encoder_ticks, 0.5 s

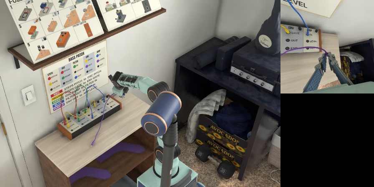R joints 6 10 2 103 -32 48 -3, 557 -149 147, 35 -41 -84, 18 -85 50, 9. Torso joints 223. Base. Camera -744 1004 1532, 55 -56 -62, -70 -71 1
2115,2159,2068,3220,1683,2590,2019,9,223,0,0,2048

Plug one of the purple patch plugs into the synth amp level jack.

2129,2148,2071,3242,1791,2450,2123,0,223,0,0,2048
